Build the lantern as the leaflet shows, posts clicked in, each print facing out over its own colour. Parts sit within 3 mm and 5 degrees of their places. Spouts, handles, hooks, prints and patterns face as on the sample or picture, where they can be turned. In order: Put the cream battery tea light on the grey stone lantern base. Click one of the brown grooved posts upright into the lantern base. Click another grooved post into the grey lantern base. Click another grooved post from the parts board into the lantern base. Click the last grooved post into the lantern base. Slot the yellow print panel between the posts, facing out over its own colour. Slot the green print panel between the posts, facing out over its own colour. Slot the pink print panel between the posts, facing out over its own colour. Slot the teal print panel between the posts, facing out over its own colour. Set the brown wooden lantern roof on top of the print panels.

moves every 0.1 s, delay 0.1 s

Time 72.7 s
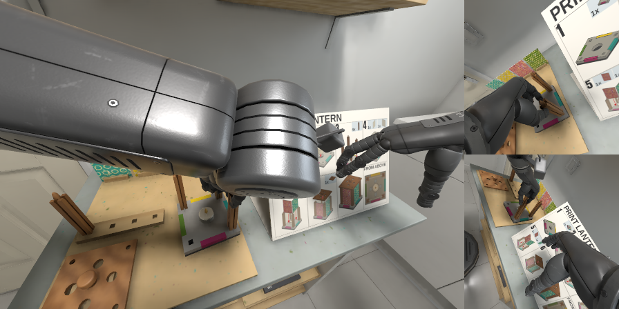C536 R565549300500600500418500557096t515488623i521606624m504606625r487607622l472604602e632550251 L500565303504600503539501408003t515465624i516439625m506455562r490457556l478458551e431500266 E490521

L499510499
hold
hold
hold
Ri501500500r500492501l500499501
Ri502500500m501500500r500462496l502480507
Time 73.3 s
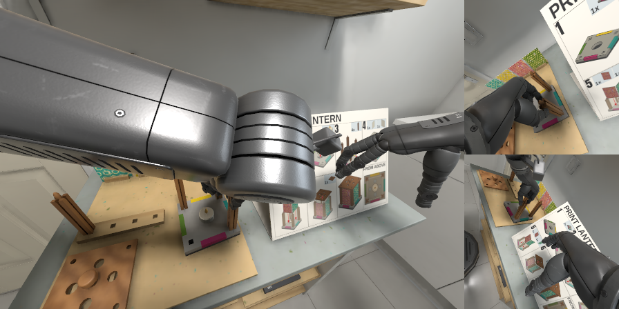C536 R565549300500600500418500557096t515488623i521606624m504606625r487606622l472604602e632550252 L500566304504600503539501408003t515465624i516439625m506455562r490457556l478458551e432499266 E490521

Rm502500500r502438471l505448498
Ri502500500m502500500r502448450l507438471
Rr503476452l505461452
Rl502488465
Rl500501484
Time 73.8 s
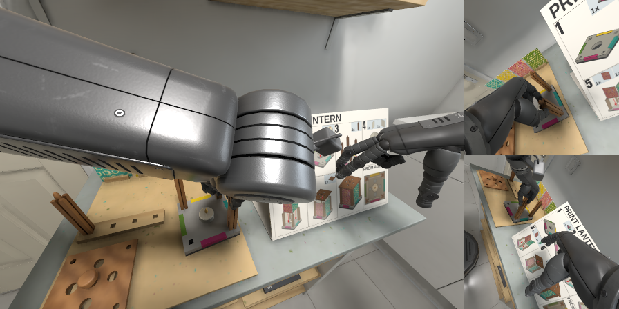C536 R565549300500600500418500557096t515488623i524605624m506606625r490540571l479537569e632550252 L500566304504600503539501408003t515465624i516439625m506455562r490457556l478458551e432499266 E490521

hold
Rt500505501i500491501m500494500r500500499l500501497 L499505500t502483494i503517494
Rt500511501i500486501m500489500 L499500500t499500500i500501500
Rt500511501i500487500m500488500 L499498499t500501500i500499500
Rt500513500i500489500m500488500 Lt500501500i500498500
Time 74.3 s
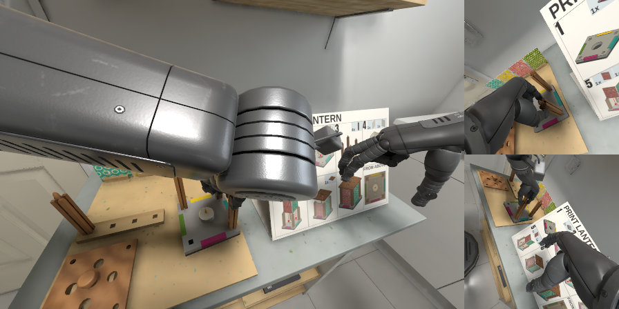C536 R565549300500600500418500557085t515496624i524593626m506598625r490540566l478539560e632550252 L500566303504600502539501408006t515467624i516438625m506455562r490457556l478458551e432499266 E490521

Rt500512500i500488500m500488500 Lt500501500i500498500
Rt500512500i500488500m500488500 Lt500502500i500498500
Rt500512500i500488500m500488500 L498494499t501507500i500495500m500501504r500502503l501502502
Rt500511500i500488500m500488500 L499487500m500501506r500503504l501503503
Rt500510500i500488500m500488500 L499479499t500504500i499498500m500500506r500502506l500502505
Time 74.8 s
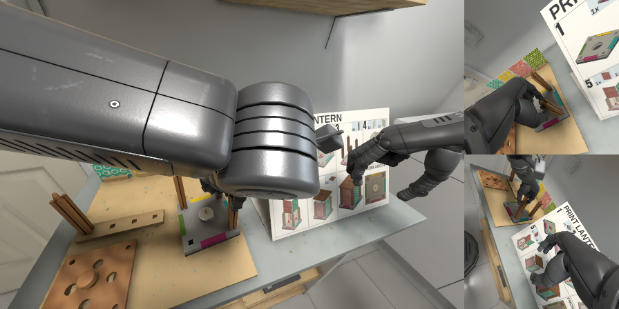C536 R565549300500600500418500557047t515514624i524575625m506579625r490540566l478539560e632550251 L500565303504600502539500408013t515472624i516433625m506455565r490458558l478460552e432499265 E490521

Rt500509500i500488500m500488500 L499475498m500500506r500500504
Rt500510500i500494500m500489500 L493475498m500501505r500500503l501500502
Rt500510500i500496500m500495500 L483480499m500501504r500500502l501500502
Rt500500499i500498500 L468487498500501500500r500500502e470504494
Rt501510497i499493498m500494498r500500499l501500498 L453493498500502501500m500500502r500500502l500500502e455513496
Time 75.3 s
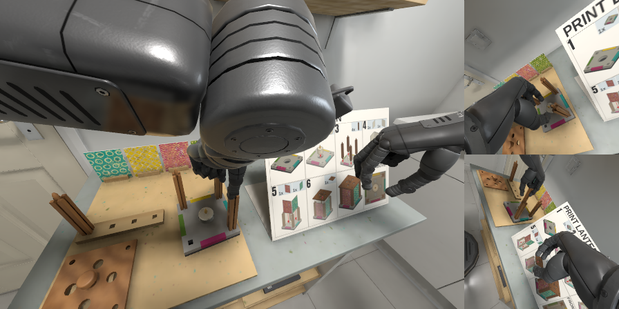C536 R565549300500600500418500557018t515529625i524562626m506564626r490540566l478539560e632550251 L496554303504600502539500408015t515474624i515432625m507457573r490460563l479461557e428497262 E490521

Rt500501500i499500500m500498500r499500500l501500500 L442496497499502501500r500500502
Rt500502501i500502500 L438498497499502501500l500500502
Rt499500500i500501500m500499500 L437499496499503501500
Rt501515495i499492497m500492496r500501498l500500498 L437500496500503501500
Rt500501500i500501500m500501500r501500500l500499500 L438500497500502501500e449522468
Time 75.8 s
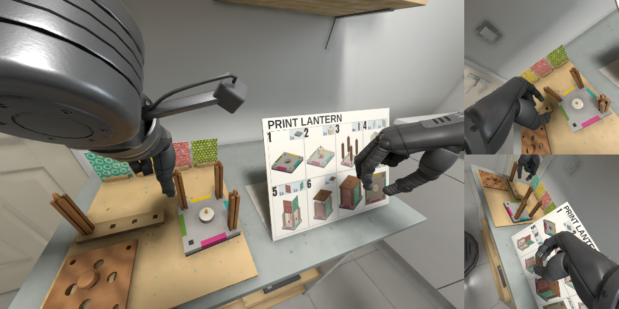C536 R565549300500600500418500557014t515532624i523561625m506561625r490540566l479539560e632550251 L472553302503600501536500407015t515474624i515432625m507457574r490460566l478461560e402505256 E490521

L438500497500502501500e454523465
Rt499493503i501505502m500505502r500500501l500500501 L437500497500502502500
L437500496499503502500
L438502496
L438501497500502501500
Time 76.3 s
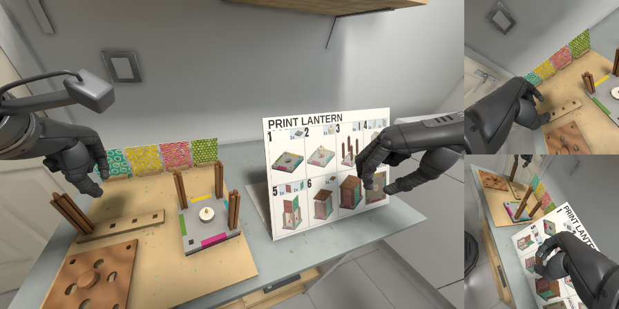C536 R566549300500600500418500557014t515533624i524561626m506561625r490540566l478539560e632550251 L438553301501600500531500405015t515474624i515432625m507457574r490460566l478461560e379517239 E490521

L444503497500502501500e476528465
L453507497500502501500
L469511497
L484515499
L495513499
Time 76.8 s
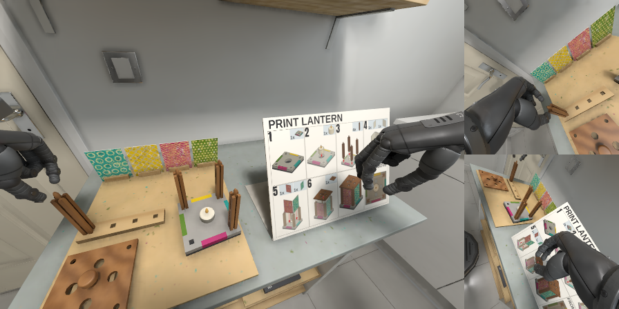C536 R566549300500600500418500557014t515532625i524561626m506561625r490540566l478539560e633550251 L416557300500600500529500404015t515474624i515432625m507457574r490460566l478461560e368531225 E490521

hold
hold
hold
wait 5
L501506500500501500500
L502513500t500497500i500502500
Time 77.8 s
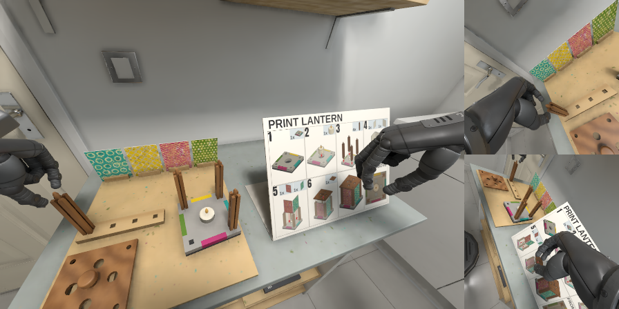C536 R566549300500600500418500557014t515532625i524561626m506561625r490540566l478539560e633550251 L416560300500600500529500404015t515474624i515432625m507457574r490460566l478461560e367533224 E490521

L501517499t500495500i500504500
L500515499
L500509499t500496500i500504500
L500503499t500496500i501504500
Lt500496500i501504500
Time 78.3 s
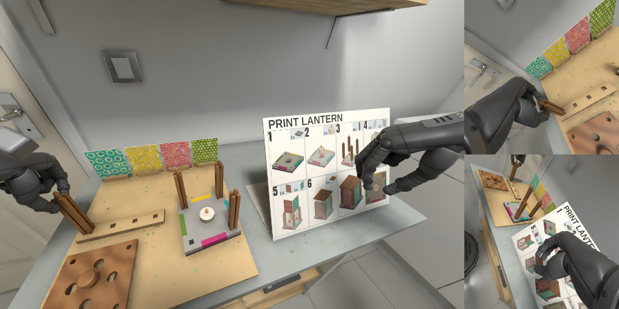C536 R566549300500600500418500557014t515532625i524561626m506561625r490540566l478539560e633550251 L416567300500600500528500404007t515469624i515436625m507457574r490460566l478461560e367536223 E490521

Lt500498500i501504500
Lt501489496i501511496m500500499r500500499l501500499
Lt502476490i503523490m500500497r500500497l501500497
Lt504466484i506531484
L500498499t504468485i506530485m500500497r500500497l501500497
L500494499t504468485m500500497r500500497l501499497
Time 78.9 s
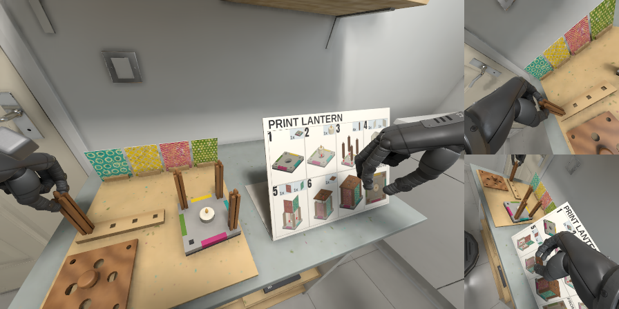C536 R566549300500600500418500557014t515532625i524561626m506561625r490540566l478539560e633550251 L416567300500600500528500404003t515466624i515439625m507456572r490460563l479461557e367536223 E490521

L500489499i506531485m500500497
L500484499m500500497r500500497l500500498
L500483499m500500497l500500498
L499488499m500500497r500499497l500500498
hold
